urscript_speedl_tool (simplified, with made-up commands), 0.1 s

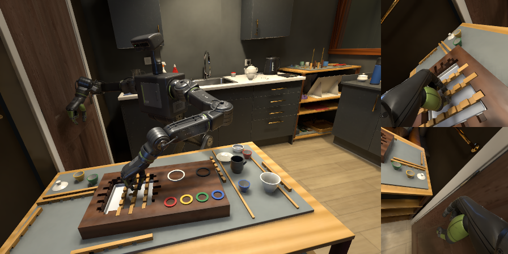R -654 342 997, 0 100 0, -46 0 -89, 16, tips 15 25 124, 15 69 126, 6 43 74, -10 40 66, -21 39 60. L -241 471 565, -3 100 -4, 99 3 14, 0, tips 16 -36 124, 16 -59 126, 6 -45 64, -10 -42 57, -22 -41 52. Base. Camera 536, -3 39 92, 100 7 0

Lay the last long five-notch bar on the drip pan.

right: speedl(in_tool([0.000, 0.000, 0.000, 0.00, 0.00, 0.00]), a=5)
right: rq_move(212)
right: set_thumb([0.000, 0.000, 0.000])
right: set_index([0.000, 0.000, 0.000])
right: set_middle([0.000, 0.000, 0.000])
right: set_ring([0.000, 0.000, 0.000])
right: set_little([0.000, 0.000, 0.000])
left: speedl(in_tool([0.001, 0.000, -0.011, 0.00, 0.00, 0.00]), a=5)
left: rq_move(255)
left: set_thumb([-0.010, 0.050, 0.010])
left: set_index([-0.013, -0.047, 0.013])
left: set_middle([0.000, 0.000, 0.000])
left: set_ring([0.000, 0.000, 0.000])
left: set_little([0.000, 0.000, 0.000])
set_base([0.000, 0.000, 0.00])
